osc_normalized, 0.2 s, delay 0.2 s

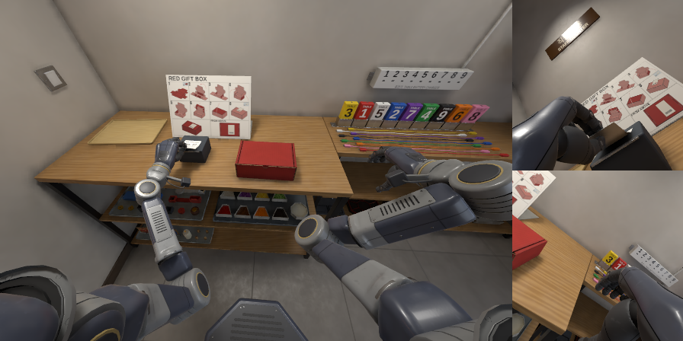R 470 -317 1004, 34 0 -94, 94 0 34, 75, tips 15 1 124, 21 91 126, 4 92 125, -12 93 121, -27 90 109. L 634 338 926, 84 0 -55, -55 0 -84, 0, tips 15 -46 122, 21 -56 125, 4 -57 125, -12 -54 120, -28 -55 109. Base. Head 4 46. Camera 114 6 1364, 69 5 -72, 7 -100 0

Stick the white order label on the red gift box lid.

[0.004, -0.001, -0.002, 0.000, 0.000, 0.000, -0.55, 0.000, 0.000, 0.000, 0.000, 0.000, 0.000, 0.000, 0.000, 0.000, 0.000, 0.000, 0.000, 0.000, 0.000, 0.000, -0.026, -0.004, 0.176, 0.000, 0.000, 0.000, 1.00, 0.000, 0.000, 0.000, 0.000, 0.000, 0.000, 0.000, 0.000, 0.000, 0.000, 0.000, 0.000, 0.000, 0.000, 0.000, 0.000, 0.000, 0.000, 0.000, 0.000]
